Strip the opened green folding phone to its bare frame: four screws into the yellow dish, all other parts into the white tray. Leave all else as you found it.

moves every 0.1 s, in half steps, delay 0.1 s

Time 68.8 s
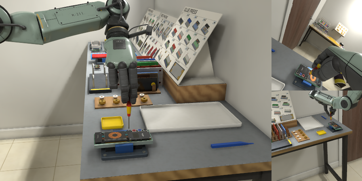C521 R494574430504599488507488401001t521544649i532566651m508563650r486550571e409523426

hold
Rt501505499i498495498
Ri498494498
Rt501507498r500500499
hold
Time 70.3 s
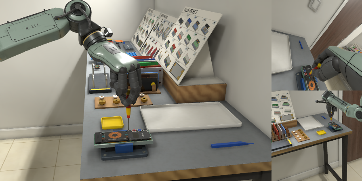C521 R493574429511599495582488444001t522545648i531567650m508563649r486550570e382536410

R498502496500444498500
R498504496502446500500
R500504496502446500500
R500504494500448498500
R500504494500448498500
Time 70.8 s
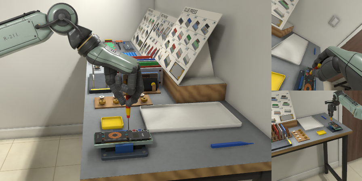C521 R493574428512599502599488495001t522545648i531567650m508563649r486550570e374538403

R500504496502448500500
R502504496502448500500
R504504496500446500500
R504504498500444502500
R502504498502442502500
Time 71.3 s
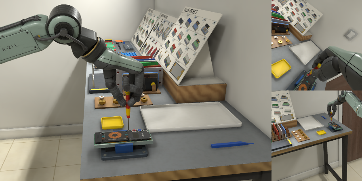C521 R493574427511599508589487543001t522545648i531567650m508563649r486550570e378537401

R504504496502440500500
R504504496500432500500
R506504498500424502500
R506504498500422502500
R506504498500424502500
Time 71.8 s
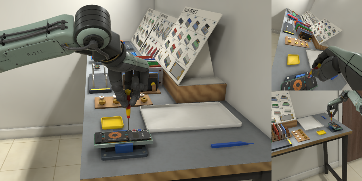C521 R494575427504599512548487587001t522545648i531567650m508563649r486550570e396533397

R506504500500426502500
R504502502500428502500
R504502502500434502500
R504504502500440502500
R504504502498442502500
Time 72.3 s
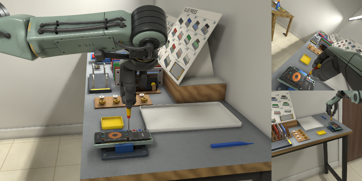C521 R495575427495599512477487597001t522545648i531567650m508562649r486550570e427515397

R502502504498446502500
R502502504500452500500
R502502504500458500500
R500502502498476500500
R500500500
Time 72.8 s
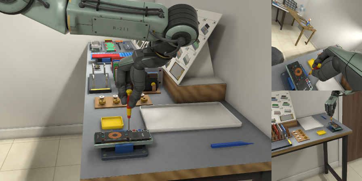C521 R495575428490599509439487579001t522545648i531567650m508562649r486550570e441501401

R500494500500506500500
R500490500500514500500
R498490498500530500500t500504499i499494499
R496494498500542500500r500500501
R496496496500548500500i499494498
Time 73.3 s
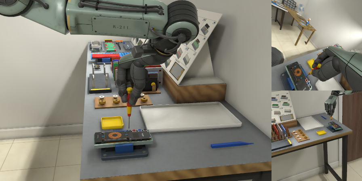C521 R495573427491599509450488586001t522545649i531567651m508563649r486550570e433509399

R496496498500552500500t501506498
R494498498502558500500i498494497m499499499
R496496498502562500500r500500499
R494496500502566500500
R494498500500572500500i499494498
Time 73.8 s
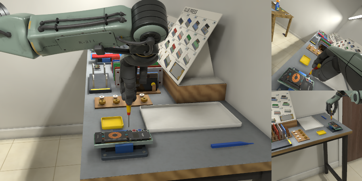C521 R495572427496599512496488599001t522545648i531567650m508562649r486550570e418522396

R494500500500576498500
R494498502500576498500
R494500502500574498500
R496502502500572498500
R496502504500568500500i498493498m501500501
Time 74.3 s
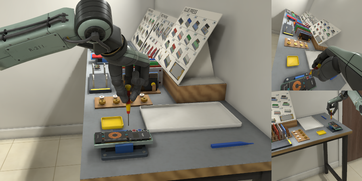C521 R494571427505599512561488578000t522545648i532567650m507562649r486550570e392534398

R496500504498562500500
R498500504498556498500
R498502504498554498500
R498502504498554498500
R498500504498554498500
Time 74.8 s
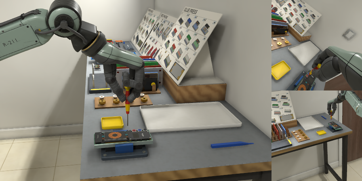C521 R493571428510599507594488531001t522545648i531566651m508562650r486550570e377538402

R500500504498554500500
R500502504498554500500
R500502504498554500500
R500500506498556500500
R502500506498558500500
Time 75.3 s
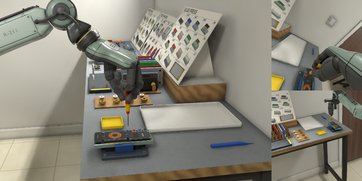C521 R493571428513599501597488480001t522545648i531566651m508562650r486550570e375538404

R502500506498560500500
R502500506500568500500
R504500506500574502500
R506500506498578504500
R506500504498582504500
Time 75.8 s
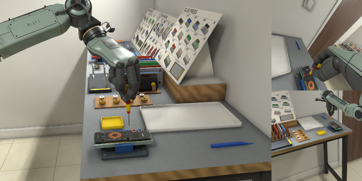C521 R493571429512599494567488427001t522545648i531566651m508562650r486550570e387535413

R506500504498582502500
R504500504498564502500
R502500504500542504500
R500500500500522504500
R498500500500508502500
